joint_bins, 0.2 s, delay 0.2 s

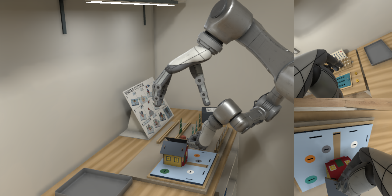R joints 16 31 -51 117 -7 -83 -54, 569 -215 925, 71 -60 -37, 18 66 -73, 0, tips 17 43 134, 18 58 135, 7 49 68, -12 47 60. L joints 56 66 -35 133 61 -96 68, 589 252 1248, 0 0 -100, -100 0 0, 104, tips 9 10 133, 25 -112 135, 6 -113 135, -11 -113 131. Torso joints 851. Base. Camera 574 996 1465, 14 -95 -27, -99 -13 -3

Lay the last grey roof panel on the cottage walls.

127 128 128 126 126 132 130 0 128 128 128 128 128 128 128 128 128 128 128 128 128 128 128 128 128 128 128 255 128 128 128 128 128 128 128 128 128 128 128 128 128 128 128 128
